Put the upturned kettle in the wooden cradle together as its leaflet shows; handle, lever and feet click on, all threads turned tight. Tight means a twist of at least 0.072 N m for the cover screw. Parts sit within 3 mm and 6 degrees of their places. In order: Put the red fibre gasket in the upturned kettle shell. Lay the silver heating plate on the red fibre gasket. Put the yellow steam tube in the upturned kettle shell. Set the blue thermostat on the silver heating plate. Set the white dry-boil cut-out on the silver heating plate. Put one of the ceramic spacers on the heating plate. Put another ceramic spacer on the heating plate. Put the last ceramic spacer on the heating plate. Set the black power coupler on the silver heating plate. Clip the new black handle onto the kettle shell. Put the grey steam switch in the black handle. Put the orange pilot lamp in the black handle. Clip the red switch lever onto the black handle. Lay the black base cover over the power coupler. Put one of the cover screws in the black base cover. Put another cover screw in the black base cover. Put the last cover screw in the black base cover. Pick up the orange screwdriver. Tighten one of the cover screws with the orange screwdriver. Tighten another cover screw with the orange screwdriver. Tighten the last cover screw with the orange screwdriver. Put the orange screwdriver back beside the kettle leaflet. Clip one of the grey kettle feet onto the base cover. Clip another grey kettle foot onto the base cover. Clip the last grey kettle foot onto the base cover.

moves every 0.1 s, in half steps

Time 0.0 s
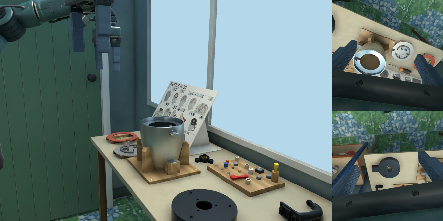C512 R464501380500600499440501580110e459476311 L452516473500600500440500580110e381482462

hold
R498506493500498500500 L490502497
R496518483500496500500e523518482 L475506492500502500500e469502521
R491538467501492498500e542540465 L447512482500506500500e439500532
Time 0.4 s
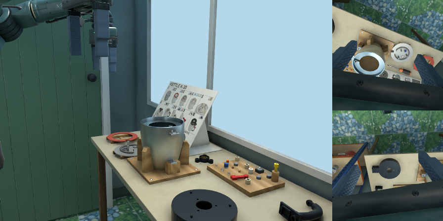C512 R464504378500600500438501579110e461478309 L448517472500600500441500581110e378482464

R488560448501488498500e545556444 L418520473500508500500e408496532
R483574431501484498500e545570431 L396524465501510498500e393506541
R479582422501484498500e542580425 L386524462501510498500e390520544
R482582425501484498500e537586432 L386528462500512500500e396530540
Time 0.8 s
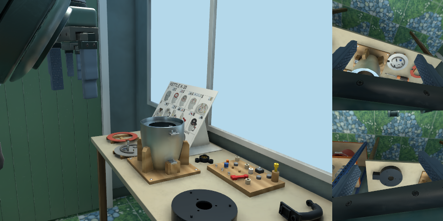C512 R460520363502600501430500571110e471492295 L426523464502600501447500585110e356483473

R484578429501484498500 L384528460500512500500e403542538
R488564443500486500500 L383528459500512500500e409554536
R490542463500490500500 L382528461500510500500e416562534
R494522482e507528485 L385528463499510502500e427568530
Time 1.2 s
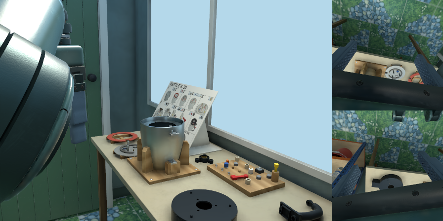C512 R457532352502600503424500565110e474507284 L401529455504600502454500589110e335494480

R498506493 L391526466499510502500e437568525
L412522471500510503500e455558520
L441514480500506503500e474538512
L468506489
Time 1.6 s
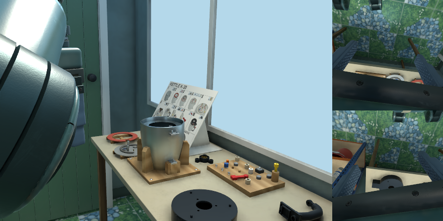C512 R457533352502600502424500565110e474508284 L385533450504600502459500591110e325506485

L487502497499502502500
hold
hold
hold
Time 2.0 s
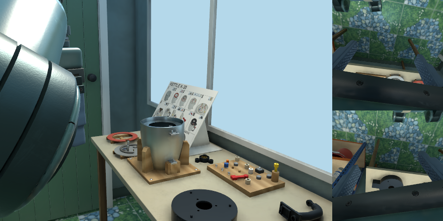C512 R457533352502600502424500565110e475508284 L384533450503600501460500592110e324508485

R500496500e500496500 L500494500e500492500
R500482500e500482500 L500480500e500480500
R500466500e500466500 L500464500e500466500
R500452500e499456502 L501452498e503456500
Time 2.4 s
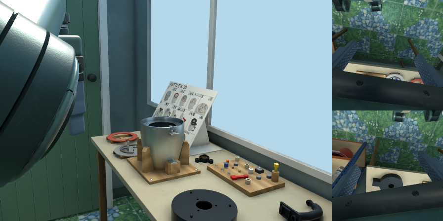C512 R457527352502600502424500565110e475504284 L384527450503600501460500592110e324503485

R500452500e499456502 L501452498e503456500
R500456500e500460500 L500456500e500460500
R500460500e500462500 L500462500e499462502
R500462500e500462500 L500464500e499462502
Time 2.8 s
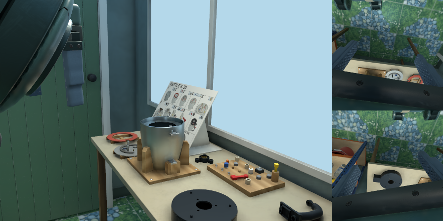C512 R457517352502600502424500565110e474495284 L384518449503600501460500592110e324494485

R500468500e501464498 L500468500e497464500
R500480500e501472496 L500478500e496472502
hold
hold
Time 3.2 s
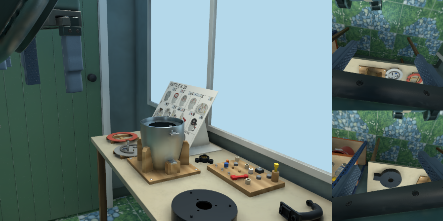C512 R457514352502600502424500565110e474489284 L384514449503600501460500592110e324488485

hold
hold
hold
B502501499
B509505497
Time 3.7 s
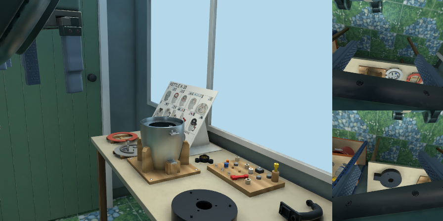C512 R457514352502600502424500565110e475489284 L384514449503600501460500592110e324489485

B519510494
B529515491
B537520488
B544524486
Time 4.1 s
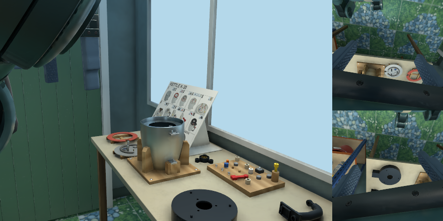C512 R462514361502600503425500567110e478489293 L392514461503600501462500593110e333489498

B551527484
R500500503 B556529482
B558530481
L500500500 B560531481
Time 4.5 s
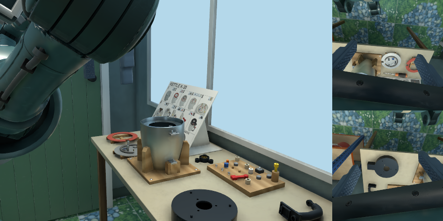C512 R474514380502600502429500571110e485489311 L408514484503600501467500595110e351489524

B559531481
B557529482
B553527483
B547525485
